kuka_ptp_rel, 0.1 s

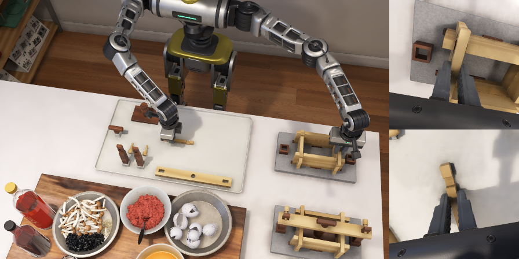R joints 97 -3 -120 66 -70 65 -33, 484 39 23, 0 0 -100, -99 -11 0, 11. L joints 98 69 -108 37 -80 86 -26, 407 664 109, 0 0 -100, 11 -99 0, 11. Torso joints 483. Base. Camera 1197 418 1432, -48 -19 -86, -30 95 -4

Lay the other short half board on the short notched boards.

R: PTP_REL {A1 -0.07, A2 0.00, A3 0.02, A4 -0.13, A5 0.03, A6 0.06, A7 -0.25}
R: GRIP(0.0)
L: PTP_REL {A1 -0.37, A2 0.02, A3 0.04, A4 0.03, A5 0.17, A6 -0.29, A7 0.00}
L: GRIP(0.1)
